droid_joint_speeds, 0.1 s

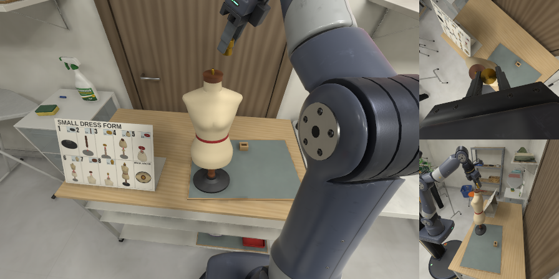R joints -11 22 34 19 105 140, 509 159 1390, 22 36 -91, 85 -52 0, 31. Torso joints 529. Base. Head 5 46. Camera 21 161 1555, 69 6 -72, 9 -100 0

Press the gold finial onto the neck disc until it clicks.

[-0.32, -0.36, 0.60, -0.24, -0.41, 0.52, 1.00, 0.000, 0.000, 0.000, 0.00, 0.00, 0.00]
